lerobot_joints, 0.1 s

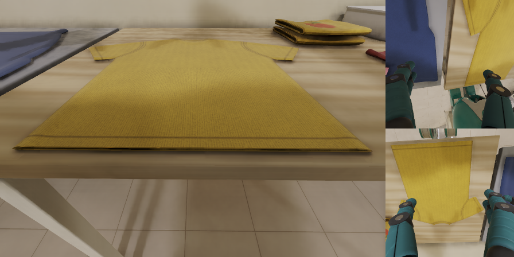R joints 121 25 -50 89 93 -116 2, 434 69 995, 0 0 -100, 0 100 0, 126, tips 0 -75 146, 12 74 147, -12 74 147. L joints 64 78 -12 102 -76 106 -47, 466 314 904, -8 -32 -94, 6 -95 31, 126, tips 0 75 145, 12 -74 147, -12 -74 147. Torso joints 365. Base. Head 0 40. Camera 178 0 896, 76 0 -64, 0 -100 0
{"right_j1.pos": 120.8, "right_j2.pos": 24.8, "right_j3.pos": -49.7, "right_j4.pos": 88.8, "right_j5.pos": 93.2, "right_j6.pos": -115.5, "right_j7.pos": 1.8, "right_grip.pos": 100, "right_thumb_x.pos": 0.0, "right_thumb_y.pos": -74.9, "right_thumb_z.pos": 145.6, "right_index_x.pos": 11.5, "right_index_y.pos": 73.6, "right_index_z.pos": 146.7, "right_middle_x.pos": -11.5, "right_middle_y.pos": 73.6, "right_middle_z.pos": 146.7, "left_j1.pos": 64.2, "left_j2.pos": 78.0, "left_j3.pos": -12.2, "left_j4.pos": 102.3, "left_j5.pos": -76.0, "left_j6.pos": 105.6, "left_j7.pos": -46.6, "left_grip.pos": 100, "left_thumb_x.pos": 0.0, "left_thumb_y.pos": 75.1, "left_thumb_z.pos": 145.4, "left_index_x.pos": 11.5, "left_index_y.pos": -74.1, "left_index_z.pos": 146.5, "left_middle_x.pos": -11.5, "left_middle_y.pos": -74.1, "left_middle_z.pos": 146.5, "t1.pos": 365.1, "forward.pos": 0.0, "left.pos": 0.0, "turn_left.pos": 0.0, "pan.pos": 0.1, "tilt.pos": 40.1}

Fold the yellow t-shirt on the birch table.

{"right_j1.pos": 120.7, "right_j2.pos": 24.8, "right_j3.pos": -49.8, "right_j4.pos": 88.9, "right_j5.pos": 93.1, "right_j6.pos": -115.4, "right_j7.pos": 1.8, "right_grip.pos": 100, "right_thumb_x.pos": 0.0, "right_thumb_y.pos": -74.9, "right_thumb_z.pos": 145.6, "right_index_x.pos": 11.5, "right_index_y.pos": 73.6, "right_index_z.pos": 146.8, "right_middle_x.pos": -11.5, "right_middle_y.pos": 73.6, "right_middle_z.pos": 146.8, "left_j1.pos": 72.7, "left_j2.pos": 76.6, "left_j3.pos": -21.8, "left_j4.pos": 100.6, "left_j5.pos": -76.9, "left_j6.pos": 103.5, "left_j7.pos": -45.7, "left_grip.pos": 100, "left_thumb_x.pos": 0.0, "left_thumb_y.pos": 75.1, "left_thumb_z.pos": 145.4, "left_index_x.pos": 11.5, "left_index_y.pos": -74.1, "left_index_z.pos": 146.5, "left_middle_x.pos": -11.5, "left_middle_y.pos": -74.1, "left_middle_z.pos": 146.5, "t1.pos": 365.7, "forward.pos": 0.0, "left.pos": -0.1, "turn_left.pos": 0.0, "pan.pos": 0.2, "tilt.pos": 40.1}
